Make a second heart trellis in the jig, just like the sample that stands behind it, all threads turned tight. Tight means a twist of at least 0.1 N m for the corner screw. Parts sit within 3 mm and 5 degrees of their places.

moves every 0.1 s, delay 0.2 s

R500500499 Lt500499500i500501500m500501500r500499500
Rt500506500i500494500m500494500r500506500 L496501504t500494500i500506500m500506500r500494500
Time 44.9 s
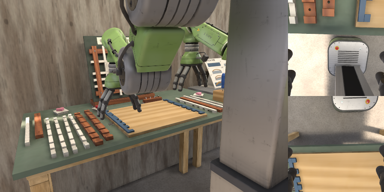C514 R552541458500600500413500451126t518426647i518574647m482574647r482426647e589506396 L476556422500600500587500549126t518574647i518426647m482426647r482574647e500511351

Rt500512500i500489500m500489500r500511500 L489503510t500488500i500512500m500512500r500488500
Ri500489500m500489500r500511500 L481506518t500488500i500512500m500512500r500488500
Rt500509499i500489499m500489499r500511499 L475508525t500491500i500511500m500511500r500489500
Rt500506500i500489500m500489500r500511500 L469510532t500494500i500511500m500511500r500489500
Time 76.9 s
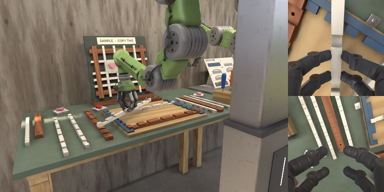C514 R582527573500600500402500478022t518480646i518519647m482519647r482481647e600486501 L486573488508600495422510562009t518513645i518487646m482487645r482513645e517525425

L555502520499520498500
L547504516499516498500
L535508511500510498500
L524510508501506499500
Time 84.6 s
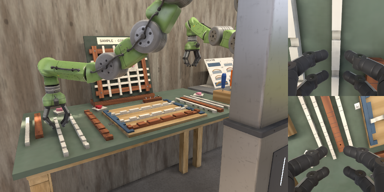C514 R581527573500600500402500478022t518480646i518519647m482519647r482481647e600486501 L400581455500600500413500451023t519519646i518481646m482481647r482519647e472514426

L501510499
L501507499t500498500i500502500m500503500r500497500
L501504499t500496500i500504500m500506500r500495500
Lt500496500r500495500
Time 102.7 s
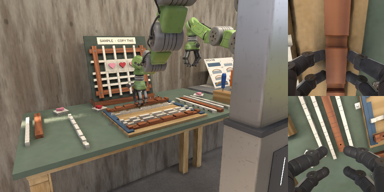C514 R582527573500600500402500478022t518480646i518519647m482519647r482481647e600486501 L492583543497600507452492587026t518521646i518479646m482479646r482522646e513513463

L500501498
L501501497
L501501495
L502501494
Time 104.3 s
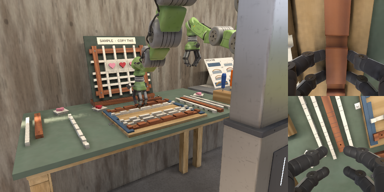C514 R582527573500600500402500478022t518480646i518519647m482519647r482481647e600486501 L493585543499600500452499588027t518522646i518479646m482479647r482522646e511508468

Lt500502500i500498500m500498500r500502500
Lt500502500i500498500m500498500r500502500
Lt500504500i500495500m500494500r500505500
hold
Li500496500r500503500
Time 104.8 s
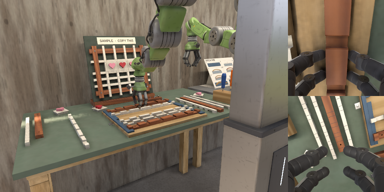C514 R582527573500600500402500478022t518480646i518519647m482519647r482481647e600486501 L493585543499600500452500588032t518525647i518477646m482477647r482525646e512508468

hold
hold
L500498499
hold
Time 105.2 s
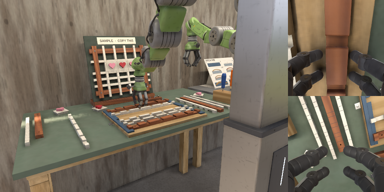C514 R582527573500600500402500478022t518480646i518519647m482519647r482481647e600486501 L493585543499600500452499588040t518528647i518472646m482472647r482529647e512508468

L500497498
L500496498
L500488498
L499480496t500497500i500503500m500503500r500497500
L491476488500496500500t500495500i500505500m500505500r500495500
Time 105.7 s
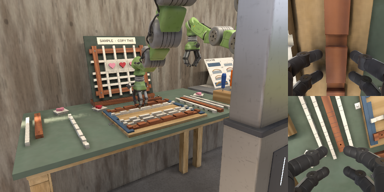C514 R582527573500600500402500478022t518480646i518519647m482519647r482481647e600486501 L493584543499600500452499588040t518528647i518472646m482472647r482529647e512508468

L480477478500491500500m500505500
L468485467500485499500t500495500i500505500m500505500r500495500
L460492460500481499500t500496500i500505500m500505500r500495500
L456497455499476499500t500499500i500501500m500502500r500499500
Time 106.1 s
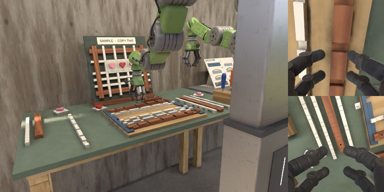C514 R582527573500600500402500478022t518480646i518519647m482519647r482481647e600486501 L486574535499600501442498582030t518523647i518477646m482477647r482524646e510513460

L454499454499473500500t500494498i500509497m500509497r500491497
L454501454499471500500t500499500i500502500m500501500r500498500
L455501454499470500500t500496499i500506499m500506499r500494499
L455500455499469500500t500493498i500510497m500510497r500490497
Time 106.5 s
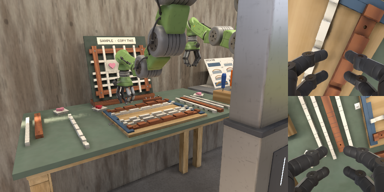C514 R582527573500600500402500478022t518480646i518519647m482519647r482481647e600486501 L468574518499600501417499556019t518518646i518483645m482483645r482518645e504519449

L455500454499468500500t500501501i500498501m500498501r500502501
L455500454499468500500
L455500454500468500500
L455499455500470500500r500503501
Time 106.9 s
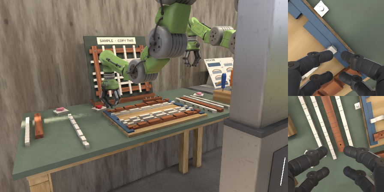C514 R582527573500600500402500478022t518480646i518519647m482519647r482481647e600486501 L449574499500600500401500514017t518517646i518484646m482484646r482516646e498521440

L456499455500471500500
L457500456499474500500
L459502458499477500500
L464503463499481501500
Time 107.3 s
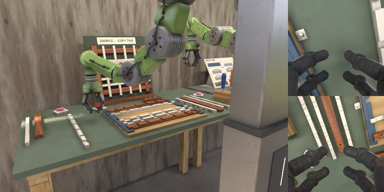C514 R581527573500600500402500478022t518480646i518519647m482519647r482481647e600486501 L431574481500600501404501473022t518519647i518481647m482481647r482519647e491521433

L470506469500485501500
L479510478500491501500
L487512486500495500500
L495508493
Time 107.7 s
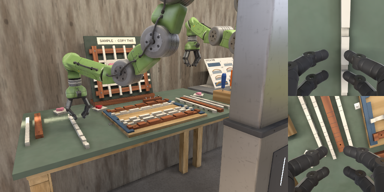C514 R581527573500600500402500478022t518480646i518519647m482519647r482481647e600486501 L418576469500600500412500453022t518519647i518481647m482481647r482519647e485520430

hold
hold
hold
hold
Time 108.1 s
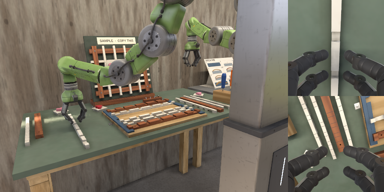C514 R581527573500600500402500478022t518480646i518519647m482519647r482481647e600486501 L416579467501600500413501451022t518519647i518481647m482481647r482519647e483520429

hold
L501499500
L502499501
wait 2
L501499499
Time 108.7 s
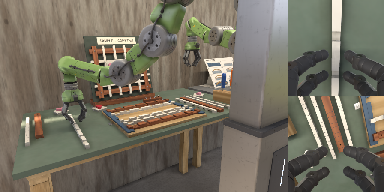C514 R581527573500600500402500478022t518480646i518519647m482519647r482481647e600486501 L416579467500600500413500451022t518519647i518481647m482481647r482519647e484520429

hold
L501504499
L500512499
L500517499499500501500
L500516499
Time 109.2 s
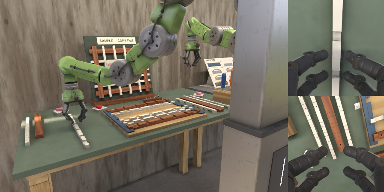C514 R581527573500600500402500478022t518480646i518519647m482519647r482481647e600486501 L416580467500600500413501451022t518519647i518481647m482481647r482519647e484520429

L501513499
L501509499
L501505499t500494500i500505500m500505500r500495500
L501502499
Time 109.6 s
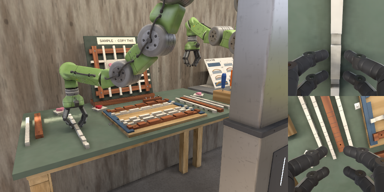C514 R581527573500600500402500478022t518480646i518519647m482519647r482481647e600486501 L416587467500600499413500451022t518519647i518481647m482481647r482519647e484521429

L501501499t500494500i500505500m500505500r500495500
Lt500496500i500505500m500505500r500495500
Lt500492497i500510496m500511496r500490496
Lt500486493i500520490m500520490r500481491
